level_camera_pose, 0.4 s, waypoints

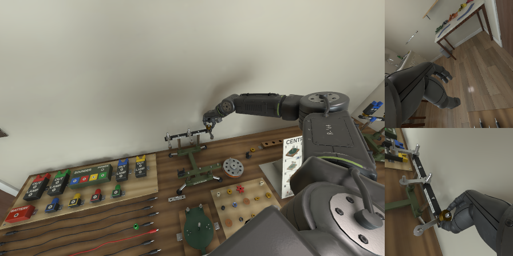R 89 516 563, 2 100 -1, -75 2 66, 11, tips 12 23 104, 13 57 105, 5 36 59, -8 33 53, -17 33 47. L -800 431 -71, 0 100 -1, 82 0 57, 44, tips 12 -11 105, 20 -67 105, 6 -68 105, -8 -34 55, -18 -33 50. Base. Head -30 43. Camera 1540, 0 68 73, 100 0 0
R522629391502600499425502566011t500500500i500500500m500500500r500500500l500500500 L300608232500600499582500557044t500500500i500500500m500500500r500500500l500500500 B500500500 E500500

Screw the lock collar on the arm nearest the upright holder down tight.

R522629391500600500500500600000t503517495i502481494m500500495r500500497l500500497
